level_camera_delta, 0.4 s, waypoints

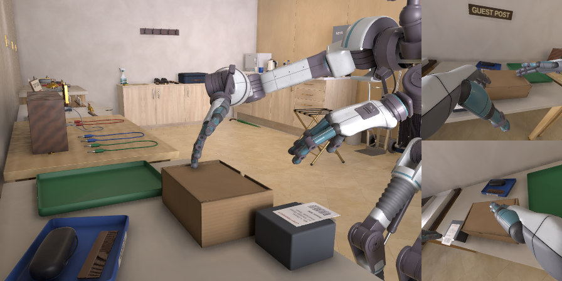R 73 237 951, 60 59 -54, -79 34 -51, 35, tips 72 128 92, 37 177 120, 6 189 125. L 255 214 802, -39 79 47, 84 11 53, 115, tips 34 2 155, 30 -132 153, 6 -135 154. Base. Camera 387, 0 23 97, 100 0 0

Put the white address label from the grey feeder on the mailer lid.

R500493500502500495499t501500500i500500500m488497502 L499503495496499501493t487502498i500512502m500511500 B500500500
